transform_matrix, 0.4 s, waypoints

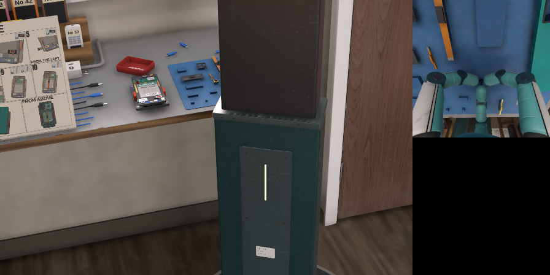R 338 174 9, 0 0 -100, -4 -100 0, 13, tips 0 -15 136, 13 7 137, -13 8 137. Base. Camera -1395 -237 979, 80 24 -55, 26 -96 -5
matrix: 0.999 -0.045 0.000 0.338 -0.045 -0.999 -0.001 0.174 0.000 0.001 -1.000 0.009; gripper: 0.013; thumb: 0.000 -0.015 0.136; index: 0.013 0.007 0.137; middle: -0.013 0.008 0.137
base: 0.000 0.000 0.000

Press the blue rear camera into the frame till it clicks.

matrix: 0.999 -0.045 0.001 0.338 -0.045 -0.999 -0.001 0.174 0.001 0.001 -1.000 0.007; gripper: 0.004; thumb: 0.000 -0.010 0.136; index: 0.008 0.004 0.137; middle: -0.008 0.005 0.137
